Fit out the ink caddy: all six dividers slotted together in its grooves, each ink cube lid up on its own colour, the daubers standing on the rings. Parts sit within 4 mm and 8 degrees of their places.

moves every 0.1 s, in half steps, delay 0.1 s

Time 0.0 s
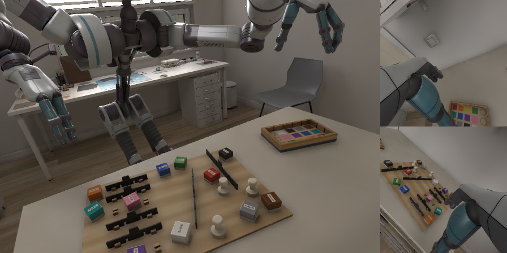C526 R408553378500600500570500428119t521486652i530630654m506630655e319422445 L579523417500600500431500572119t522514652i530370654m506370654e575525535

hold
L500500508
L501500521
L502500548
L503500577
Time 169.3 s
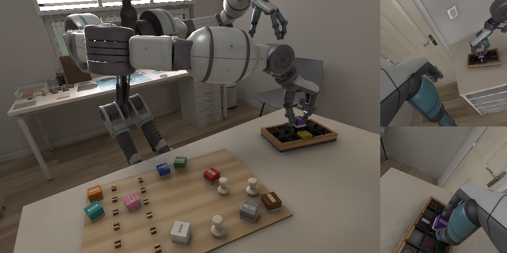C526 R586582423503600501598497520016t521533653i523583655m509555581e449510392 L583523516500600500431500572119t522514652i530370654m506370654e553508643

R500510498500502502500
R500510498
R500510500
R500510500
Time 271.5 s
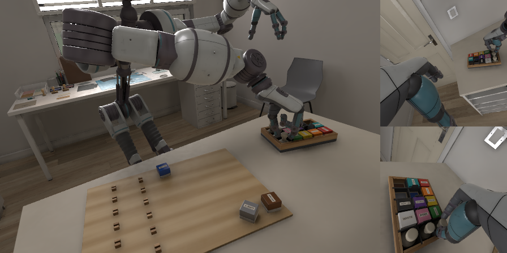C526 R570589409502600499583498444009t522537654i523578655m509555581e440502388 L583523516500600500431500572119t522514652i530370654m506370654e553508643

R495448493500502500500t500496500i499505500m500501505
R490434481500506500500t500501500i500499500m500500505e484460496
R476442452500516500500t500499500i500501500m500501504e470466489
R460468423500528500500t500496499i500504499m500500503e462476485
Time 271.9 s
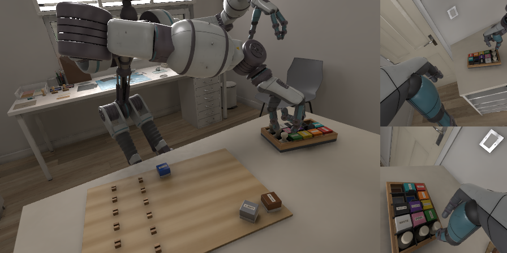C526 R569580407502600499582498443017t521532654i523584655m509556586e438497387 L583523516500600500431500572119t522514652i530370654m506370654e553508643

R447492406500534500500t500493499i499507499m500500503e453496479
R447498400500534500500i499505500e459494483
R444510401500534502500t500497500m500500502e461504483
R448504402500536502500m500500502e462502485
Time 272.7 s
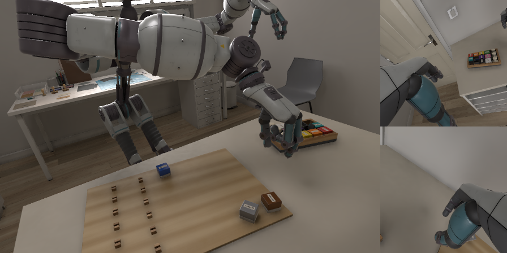C526 R549577371501600498548498412026t521526653i522590655m509555592e422495380 L583523516500600500431500572119t522514652i530370654m506370654e553508643

R451506409498532500500e477502493
R460498421498528500500
R468506444500520502500
R481504465500514502500
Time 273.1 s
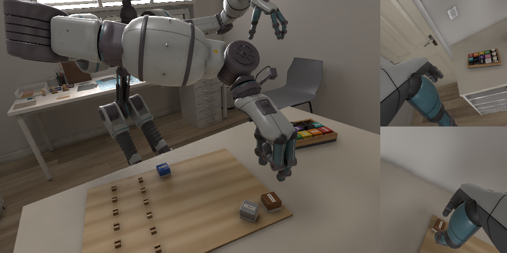C526 R539578352501600498528497404026t521526653i522590655m509554593e417496379 L583522516500600500431500572119t522514652i530370654m506370654e553508643

R493500484
R499500496498502500500
hold
hold
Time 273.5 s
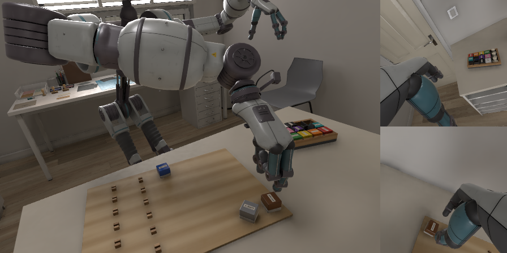C526 R536578348501600497521497402026t521526653i522590655m509554593e416497378 L583523516500600500431500572119t522514652i530370654m506370654e553508643

hold
R502508498
R505518497
R506536493
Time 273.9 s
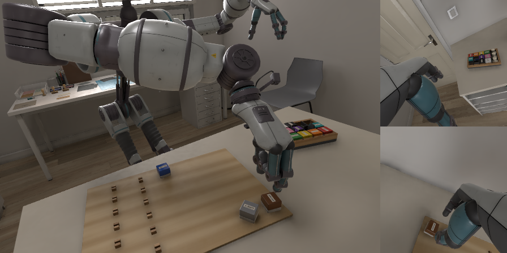C526 R536579347501600497522497402026t521526653i522590655m509554593e416497378 L583522516500600500431500572119t522514652i530370654m506370654e553508643

R508548492e518522502
R506556493e514520503
R503552497t500502500i500497500
R500536498t500505500i501494500
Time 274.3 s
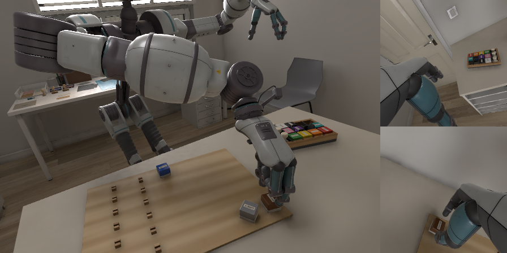C526 R538589346500600497522497402026t521526653i522590655m509554593e419502379 L583522516500600500431500572119t522514652i530370654m506370654e553509643

R498530502
Rt500504500i501494500
Rt500504500i500495500
Ri500495500
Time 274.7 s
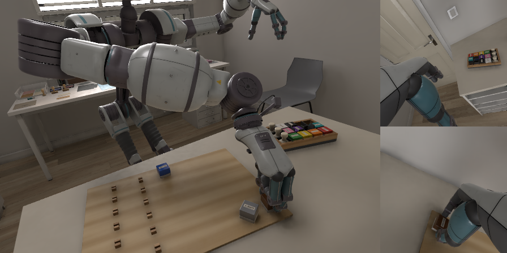C526 R537594346501600497522497402018t521531653i523584655m509554593e420505379 L583523516500600500431500572119t522514652i530370654m506370654e553508643

Rt500501499i500497499
Rt500505499i501494498m500500497
Rm500499496
Rt501507499
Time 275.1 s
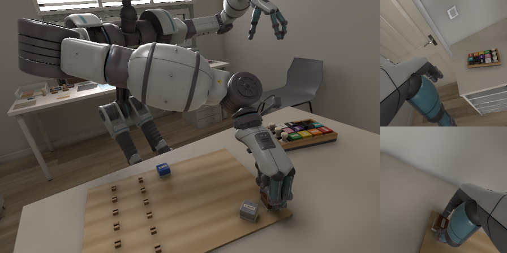C526 R537593346501600497522497402017t521531653i523581654m509555591e420505379 L583523516500600500431500572119t522514652i530370654m506370654e553508643

R500494500m500500496
R500480500m500500496
R503456503500498500500m500500496
R506428508500496500500m500500496e492462500
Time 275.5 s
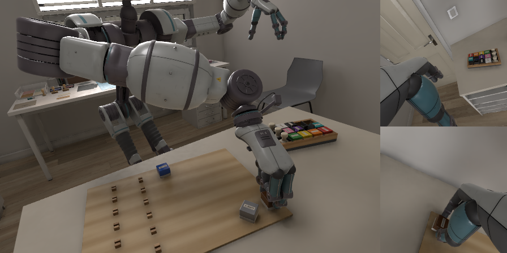C526 R538589346501600497522497402016t521531653i523582654m509554585e419503379 L583523516500600500431500572119t522514652i530370654m506370654e553508643

R519422527500488500500e495454503
R537440553500474500500m500501497e505464505
R555468574502464502500e519482508
R560490579502460502500e527498508
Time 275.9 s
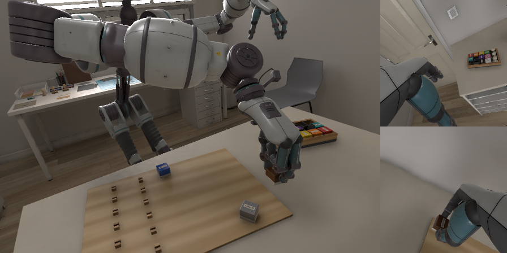C526 R544577355501600497537497407016t521532653i523582654m509555582e420496380 L582522516500600500431500572119t522514652i530370654m506370654e553508643

R562500581502460500500e529504509
R560500581500460500500e524500510
R560496581500460498500e530500511
R558502581502460498500e534504512
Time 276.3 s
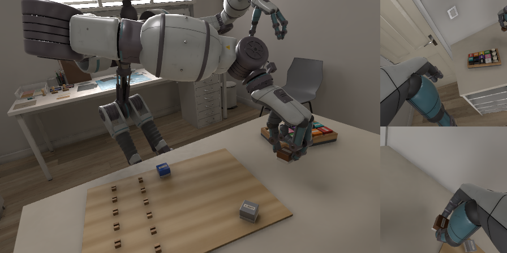C526 R555577370501600497559497419016t521532653i523582654m509555581e425496381 L583522516500600500431500572119t522514652i530370654m506370654e553508643

R558504581502460500500e532510511
R562498580500460498500e536506514 Le500498502
R560500579500460498500e537506517
R560496579500458498500e539508517
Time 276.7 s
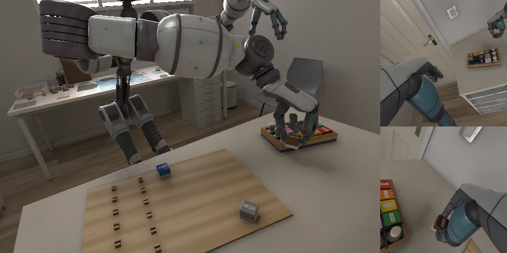C526 R567577386501600498579498438016t521532653i523582654m509555581e432497384 L583523516500600500431500572119t522514652i530370654m506370654e553509642

R558502581502458500500e543512520
R558506581502460500500e544514522
R562494580500460498500e546510525 Le498494502
R558504581500460498500e548520525
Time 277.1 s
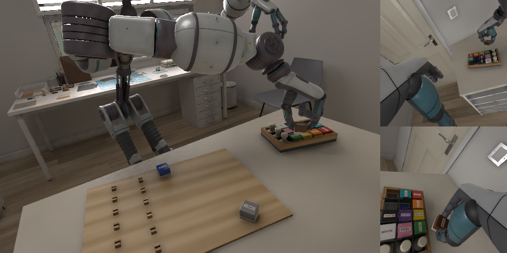C526 R579576402501600499593498464016t521532653i523582654m509555581e441498388 L583522516500600500431500572119t522514652i530370654m506370654e553508643

R558506581500460498500e551524528
R563496578500460498500e550522532
R560500579502460498500e556530535
R560504579502462498500e555534539
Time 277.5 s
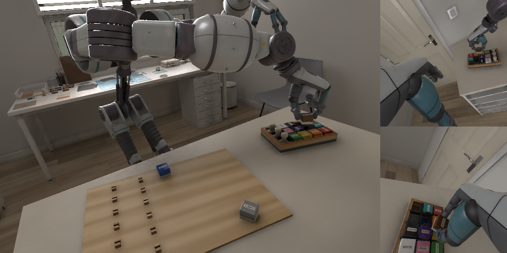C526 R591577419502600499600498492016t521532653i523582654m509555581e452502394 L583523516500600500431500572119t522514652i530370654m506370654e553508643

R557508576500464498500e558534544
R552520569498466498500e555538545
R536530549500474498500
R517536524
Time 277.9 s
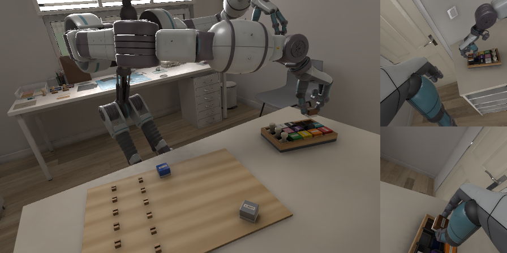C526 R602580434503600500599497517016t521532653i523582654m509555581e463509403 L583522516500600500431500572119t522514652i530370654m506370654e553508643

R503528505
hold
hold
hold
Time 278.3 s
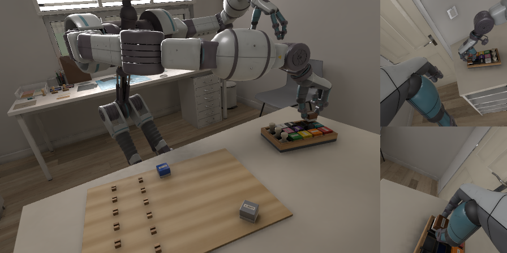C526 R603584436503600501598497520016t521532653i523582654m509555581e466514405 L583523516500600500431500572119t522514652i530370654m506370654e553508643

hold
hold
R500504498500500502500
R502506498
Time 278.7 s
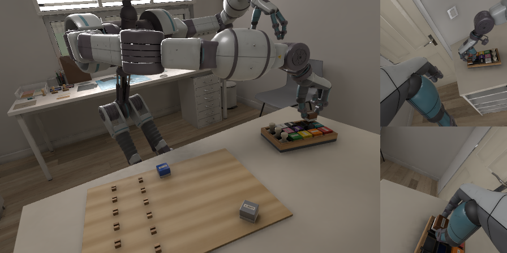C526 R603584436503600501598497520016t521532653i523582654m509555581e466514405 L583523516500600500431500572119t522514652i530370654m506370654e553508643

R502510500500500502500
R502510502
R500512500498500502500
R500510500
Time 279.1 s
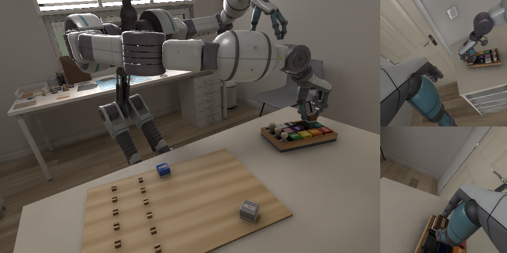C526 R604586436502600500598498520016t521532653i523582654m509555581e467515406 L583523516500600500431500572119t522514652i530370654m506370654e553508643

R500510500
R500510500
R500512498
R500510498
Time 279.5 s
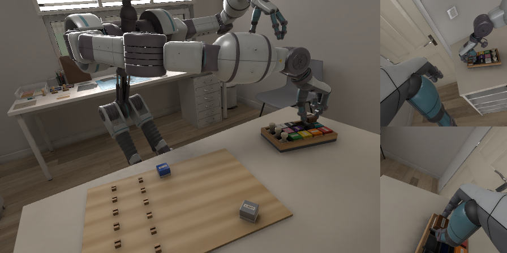C526 R604588436501600500598499520016t521532653i523582654m509555581e467516407 L583523516500600500431500572119t522514652i530370654m506370654e553508643

R500510500
R500508500
hold
hold
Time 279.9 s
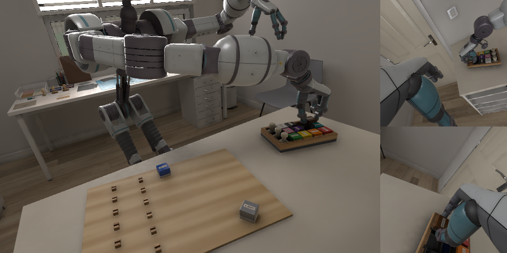C526 R604590436502600500598498520016t521531653i523582654m509555581e467517407 L583522516500600500431500572119t522514652i530370654m506370654e553508643

hold
R500504500t500505499i500496499
Rt500502500i500499500
Rt500499500i500501500
hold
Rt500499500i500501500
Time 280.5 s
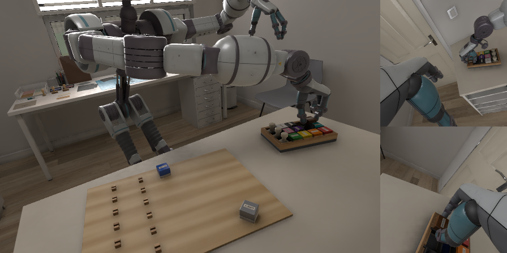C526 R604590436502600500598498520018t521530653i523582654m509555581e467517407 L582522516500600500431500572119t522514652i530370654m506370654e553508643

R500502500i500502500
R500492500t500497500i499504500
R498476498t500495499i499507500e497480495
R490448488500502500500t500497500m500500502e485466484
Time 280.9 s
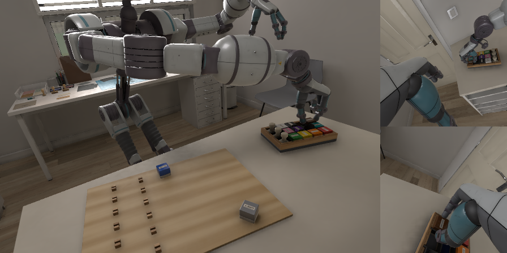C526 R604589436502600500598498520021t521528653i523585654m509555581e467517407 L583523516500600500431500572119t522514652i530370654m506370654e553508643

R476434472500506500500m500499506e473452473
R455444447502512500500m500500507
R433470423502518500500m500500507
R422494411502520500500m500500505e419478439
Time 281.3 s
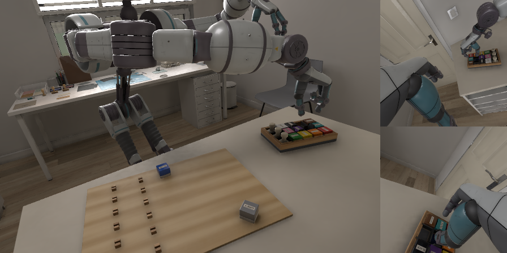C526 R597578428502600500599498514026t521526653i522589654m509554588e461509402 L583522517500600500431500572119t522514652i530370654m506370654e553508643

R422498409500520500500m500500503e418474445
R424500411500520500500m500500502e419484449
R423498413500520500500e418488453
R419502412502520502500m500500501e421492458
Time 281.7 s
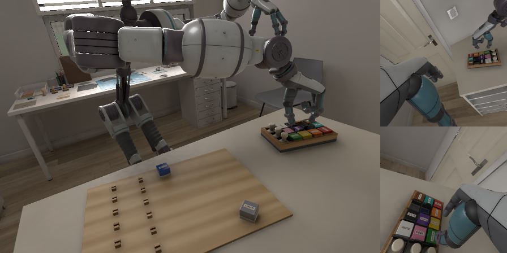C526 R580578408503600499600497497025t521526653i522589654m509554592e440505387 L583523516500600500431500572119t522514652i530370654m506370654e553509643

R422498409502520502500e420486464
R422500409500520500500e419486467
R422500411500520500500e423492470
R422502411500522500500e420492474
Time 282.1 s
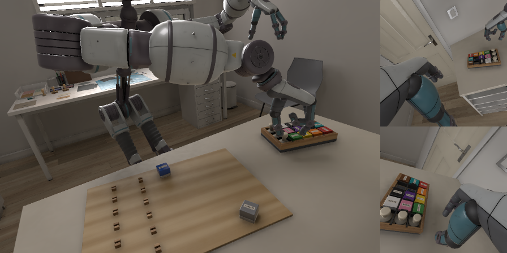C526 R566578392503600499599497485025t521526653i522589654m509554592e428502382 L583522516500600500431500572119t522514652i530370654m506370654e553508643

R422504411500522502500e423498477
R424498411500520500500e427498479
R421502413500520502500e424498483
R422500409500520500500e427498486
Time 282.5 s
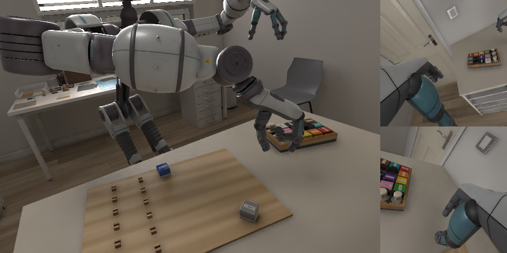C526 R550578374503600499596497471025t521526653i522589654m509554592e412502377 L583523516500600500431500572119t522514652i530370654m506370654e553508643

R424498409500520500500e433498489
R422504411500520500500e432500491
R423500413500520500500e434498493
R426500418500520500500e442500495
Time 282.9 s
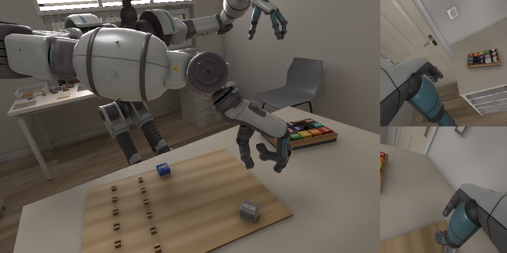C526 R534578355503600499590497457025t521526653i522589654m509554592e397502374 L583522516500600500431500572119t522514652i530370654m506370654e553508643

R437500426500518500500e449504497
R453498444500512500500e466500498
R469502464500508502500
R487498483
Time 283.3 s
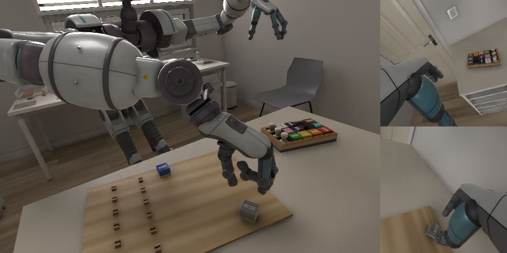C526 R522578342503600499585497448025t521526653i522589654m509554592e386502374 L582523516500600500431500572119t522514652i530370654m506370654e553508643

hold
hold
hold
hold
R502508500
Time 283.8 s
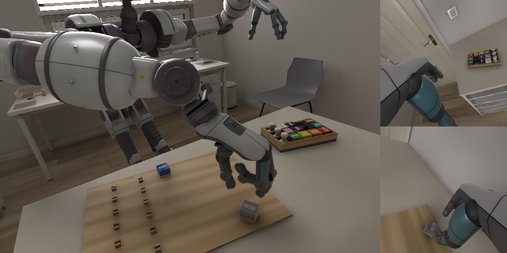C526 R521578340502600498585497447025t521526653i522589654m509554592e386502374 L583523516500600500431500572119t522514652i530370654m506370654e553508643

R506520501
R510538502
R512550501
R510554502
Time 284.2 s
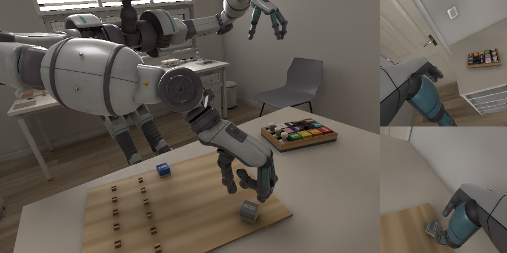C526 R523583340502600498585497447025t521526653i522589654m509554592e387504374 L583523516500600500431500572119t522514652i530370654m506370654e553508643

R506550501t500502500e510520500
R502536500t500506500i500497501e504510501
R500524500e502508500
R498514500t500505500i500496500e500504500
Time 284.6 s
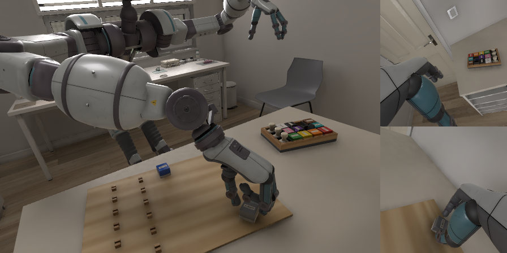C526 R524592341502600499585497447021t521529653i522588655m509554592e390508374 L583523516500600500431500572119t522514652i530370654m506370654e553508643

Rt500504500i501494500
Rt500504500i501494500
Rt500499500i500499500
Rt500503499i500497499m500500499
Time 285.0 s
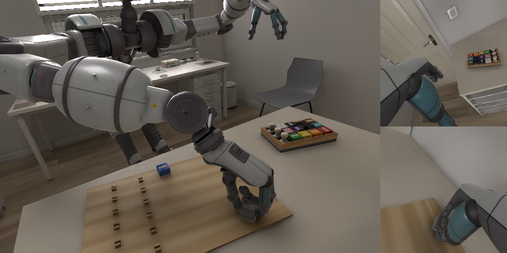C526 R524593340502600498585497447016t521533654i523584655m509554592e390508374 L583523516500600500431500572119t522514652i530370654m506370654e553508643

Rt501506498i501495498m500500496
hold
R500492500t501507499i501494499m500500496
R500480500m500500496
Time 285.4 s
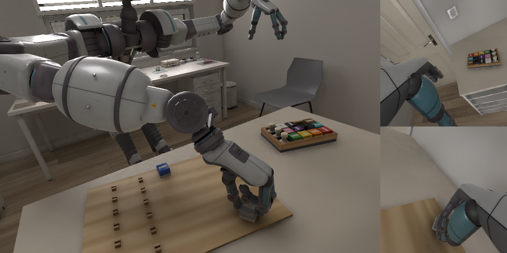C526 R524593340502600498585497447015t521533653i523584654m509554588e390508374 L583523516500600500431500572119t522514652i530370654m506370654e553508643

R503456503m500500496
R506430508500502500500m500500496
R521424527500508500500e510464502
R542440559500514500500m500500497e536464504
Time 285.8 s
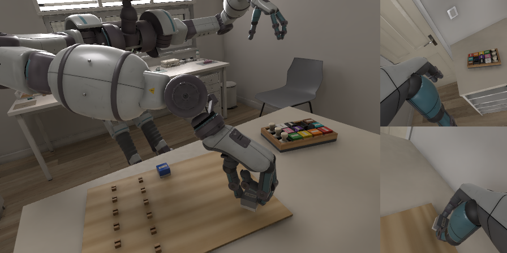C526 R524583341503600498584497446015t521534653i523584655m509554584e389506374 L583523516500600500431500572119t522514652i530370654m506370654e553508643

R563468586500518500500e558470507
R573486594500522502500e578482509
R575498595500524502500e583488513
R573502596500524500500e589492516
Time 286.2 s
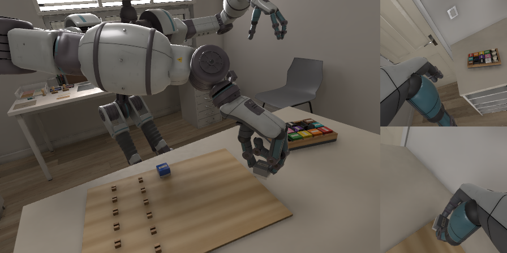C526 R538577360502600498574497433015t521534653i523584655m509554581e403499375 L583523516500600500431500572119t522514652i530370654m506370654e553508643

R573498596500522500500e592490521
R570500598500522502500e601494527
R573500596500524502500e606500532
R575500595500524500500e606496538
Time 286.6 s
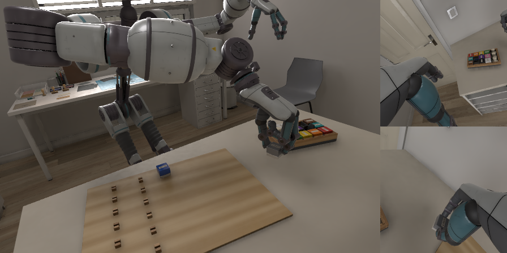C526 R553576379502600498562497422015t521534653i523584655m509554581e422498380 L583522516500600500431500572119t522514652i530370654m506370654e553508643

R573506596500522500500e603502542
R573498594498522500500e607496551
R571500596500524502500e610504558
R573496594500524500500e607504563
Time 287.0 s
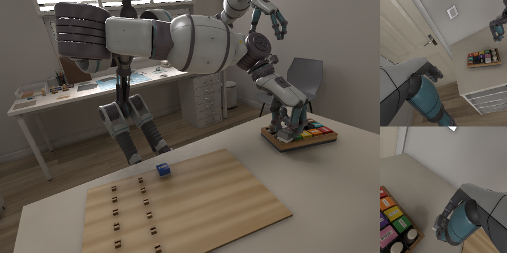C526 R567576399501600498548497413015t521534653i523584655m509554581e444498390 L583522516500600500431500572119t522514652i530370654m506370654e553508643

R571502596500522500500e605508569
R571498594498522500500e604504577
R571500594498522500500e604508585
R573500596498524500500e600514592
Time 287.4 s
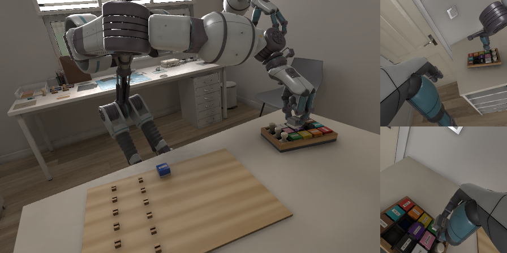C526 R581577418501600498534498406015t521534653i523584655m509554581e464500405 L583523516500600500431500572119t522514652i530370654m506370654e553508643

R568510589498522500500e590534590
R556526578498518500500e575564578
R540536552498512500500e545576553
R517540524e519572525
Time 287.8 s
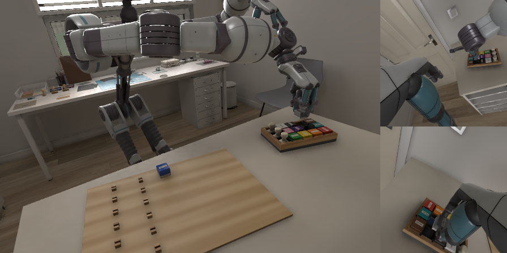C526 R592580433500600497522497402015t521534653i523584655m509554581e477506418 L583523517500600500431500572119t522514652i530370654m506370654e553508643

R503528503e503550505
hold
R498502498
hold
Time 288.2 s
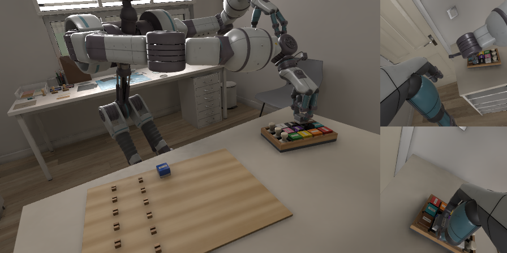C526 R593584434500600497521497402015t521534653i523584655m509554581e480517421 L582523516500600500431500572119t522514652i530370654m506370654e553509643

hold
R500502500
R500504500502502500500e500512502
R498506500502504500500e500522502
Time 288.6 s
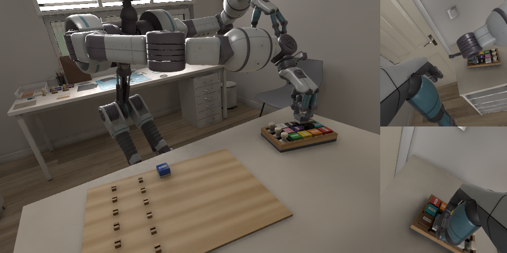C526 R594584434501600497521497402015t521534653i523584655m509554581e480517421 L583523516500600500431500572119t522514652i530370654m506370654e553508643

R500510500e498526502
R500512500500502500500e500526502
R500510500
R498510500
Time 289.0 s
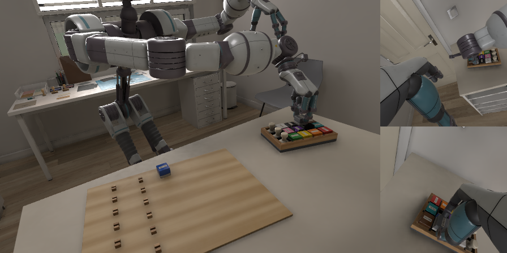C526 R594586434500600498519498402015t521534653i523584655m509554581e480521421 L583523516500600500431500572119t522514652i530370654m506370654e553508643

R500512500
R500512500
R500512502
R500510500
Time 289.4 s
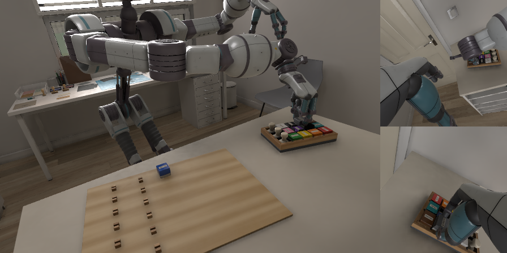C526 R593589434500600498519498402015t521534653i523584655m509554581e480524422 L583523516500600500431500572119t522514652i530370654m506370654e553509643

R500508500
R500508500
hold
hold
R500500500
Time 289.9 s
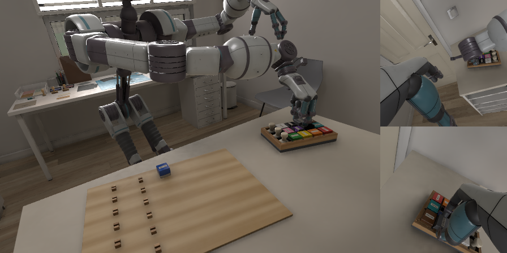C526 R593590434500600498519498402015t522534653i523584655m509554581e480524422 L582522516500600500431500572119t522514652i530370654m506370654e553508643

hold
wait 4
R500502500t501503499i500496499
Rt500501500i500499500
Rt500499500i500501500
